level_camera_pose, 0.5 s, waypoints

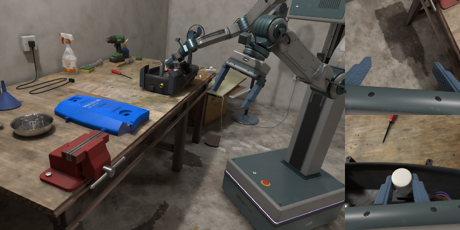R -3 369 1661, -70 65 29, 39 1 92, 30. L 184 230 671, -41 90 -17, -58 -11 81, 110. Camera 1087, 3 41 91, 100 -8 0
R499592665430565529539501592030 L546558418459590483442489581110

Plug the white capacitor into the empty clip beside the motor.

R499595665430565529539500592000
